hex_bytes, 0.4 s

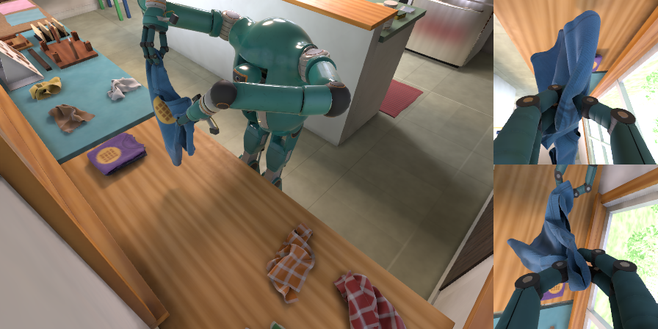R -289 470 870, -7 82 -57, -40 -55 -74, 0, tips 0 -5 142, 12 9 145, -12 7 145. L -201 611 737, -60 70 39, -67 -16 -73, 0, tips 0 2 141, 12 -7 144, -12 -8 145. Base. Camera 1761, 0 74 67, 100 0 0

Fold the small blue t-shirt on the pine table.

77C7578557ED79F97EFEF8008008008008008008008008007AB7D85F7687A048D6FFF800800800800800800800800800800800800
